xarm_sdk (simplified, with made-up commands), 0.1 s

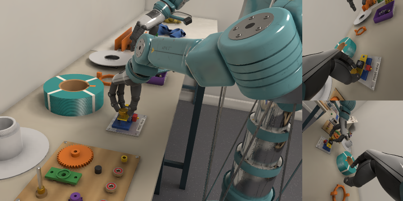R 400 -239 162, 32 0 -95, 66 71 23, 23, tips 15 20 125, 16 73 126, 6 44 74. L 436 16 67, -1 1 -100, -64 77 1, 21, tips 17 -29 124, 22 -65 125, 4 -66 125. Base. Camera 446 686 450, -10 -88 -46, -99 7 9
right.set_servo_cartesian([399.7, -238.7, 161.7, 166.5, 13.2, 133.8])
right.set_gripper_position(205)
right.move_thumb(15.0, 20.3, 124.6)
right.move_index(15.6, 73.1, 125.7)
right.move_middle(5.8, 43.6, 74.3)
left.set_servo_cartesian([435.8, 16.4, 67.1, 179.5, -0.1, -140.4])
left.set_gripper_position(187)
left.move_thumb(17.4, -29.4, 124.1)
left.move_index(21.5, -64.8, 124.6)
left.move_middle(3.7, -66.3, 125.0)
base.move(0.0, 0.0, 0.0)

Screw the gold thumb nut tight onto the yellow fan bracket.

right.set_servo_cartesian([399.8, -238.7, 161.8, 166.5, 13.2, 133.8])
right.set_gripper_position(204)
right.move_thumb(15.7, 20.5, 124.6)
right.move_index(15.4, 73.1, 125.7)
right.move_middle(5.7, 43.7, 74.5)
left.set_servo_cartesian([439.0, 16.8, 67.1, 179.9, 0.1, -114.4])
left.set_gripper_position(178)
left.move_thumb(16.9, -30.3, 123.8)
left.move_index(21.5, -63.7, 124.6)
left.move_middle(3.7, -65.9, 124.9)
base.move(0.0, 0.1, 0.0)
